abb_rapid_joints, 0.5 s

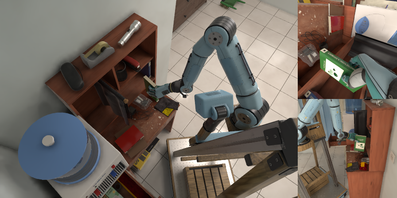R joints -39 39 14 140 -23 -55 -91, 495 400 292, 72 52 -45, -65 73 -20, 15, tips 18 34 123, 20 66 125, 4 63 125, -12 60 121, -27 61 109. Torso joints 685. Camera -136 462 1357, 46 -2 -89, -8 -100 -2
MoveAbsJ [-39.5,38.7,14.4,139.9,-22.8,-55.4,-90.8], vmax, fine, tool0;
g_MoveTo 15.1;
Set_thumb [18.2,34.5,123.4];
Set_index [20.1,66.1,124.5];
Set_middle [4.1,63.0,125.4];
Set_ring [-12.2,60.1,121.5];
Set_little [-26.9,60.6,108.7];
Set_torso [684.5];

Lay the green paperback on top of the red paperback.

MoveAbsJ [-38.4,53.8,21.9,140.1,-19.3,-76.5,-81.1], vmax, fine, tool0;
g_MoveTo 0.5;
Set_thumb [12.2,66.5,108.4];
Set_index [20.1,46.3,117.5];
Set_middle [4.7,49.1,119.3];
Set_ring [-12.3,56.3,119.7];
Set_little [-26.8,60.9,108.6];
